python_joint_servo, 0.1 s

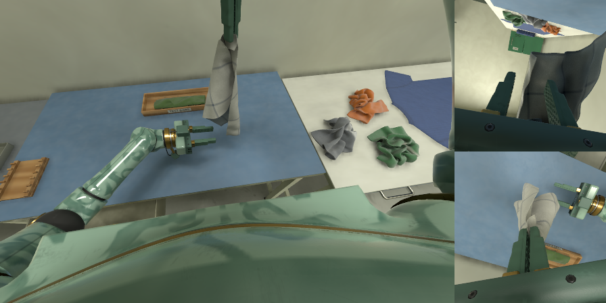R joints 115 19 -88 82 158 -129 80, 452 -73 1318, -2 -1 -100, -55 84 0, 2. L joints 24 29 -43 95 125 -55 -64, 408 0 1030, 8 -98 -17, 100 8 0, 40. Torso joints 459. Base. Camera 96 -10 1478, 47 -7 -88, -15 -99 0
right.servo_j([2.011, 0.326, -1.536, 1.434, 2.756, -2.259, 1.389])
right.gripper.move(0.002)
left.servo_j([0.420, 0.507, -0.759, 1.651, 2.183, -0.958, -1.124])
left.gripper.move(0.040)
torso.move(0.459)
base.move(0.000, 0.000, 0.000)

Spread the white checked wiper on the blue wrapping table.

right.servo_j([2.010, 0.326, -1.536, 1.434, 2.756, -2.259, 1.388])
left.servo_j([0.443, 0.422, -0.801, 1.602, 2.102, -0.913, -1.113])
